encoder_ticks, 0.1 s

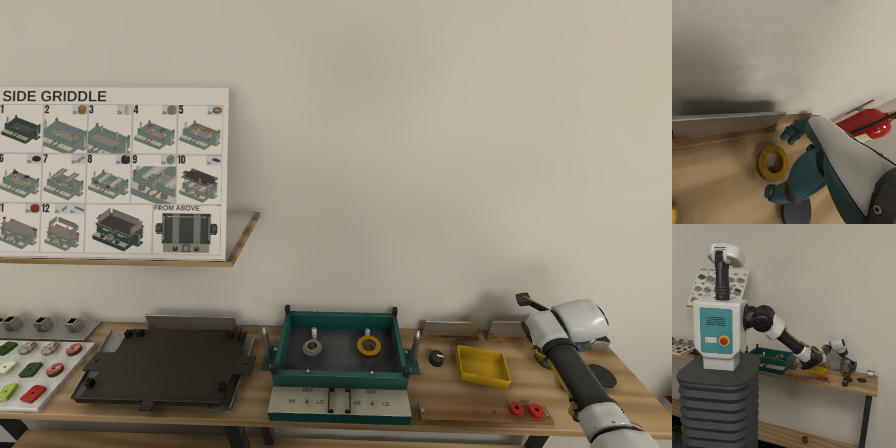R joints 21 44 63 14 -63 48, 451 -668 37, -1 0 -100, 50 -87 -1, 71, tips 15 4 124, 24 90 125, 7 90 125, -10 40 66, -21 39 59. Torso joints 391. Base. Head -13 28. Camera 88 -27 680, 85 -20 -49, -23 -97 0
2288,2553,2759,2213,1328,2590,71,15,4,124,24,90,125,7,90,125,-10,40,66,-21,39,59,391,0,0,2048,1899,2368

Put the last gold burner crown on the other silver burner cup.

2289,2550,2755,2207,1333,2589,72,15,4,124,24,90,125,7,91,125,-10,40,66,-21,39,59,391,0,0,2048,1899,2368
